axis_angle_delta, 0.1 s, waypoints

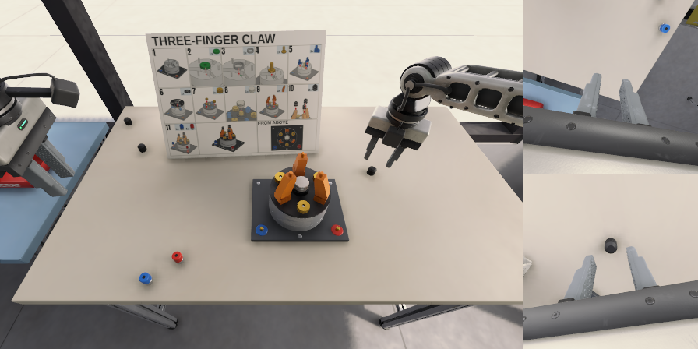R 510 -289 60, 0 0 -100, -50 -87 0, 42. L 338 313 199, 0 0 -100, -99 -16 0, 26. Base. Head 0 52. Camera 115 0 493, 62 0 -78, 0 -100 0

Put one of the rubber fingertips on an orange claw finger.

right position: 0.0 0.0 -0.3
left position: 0.0 0.1 0.0; rotation: -0.27 -0.32 -0.91 0.8
base: 0.0 0.0 0.0
head: 0.5 -0.3
